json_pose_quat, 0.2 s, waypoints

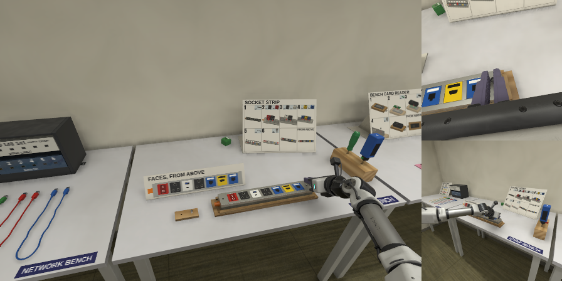R 755 -544 81, 82 -1 -57, -1 -100 -1, 8. Base. Camera 258 -19 646, 83 -18 -53, -21 -98 0
{"arm": {"position": [0.755, -0.544, 0.081], "rotation": [0.000, 0.886, -0.007, 0.463], "gripper": 0.008}, "base": [0.000, 0.000, 0.000]}

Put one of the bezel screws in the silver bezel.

{"arm": {"position": [0.755, -0.544, 0.076], "gripper": 0.000}}
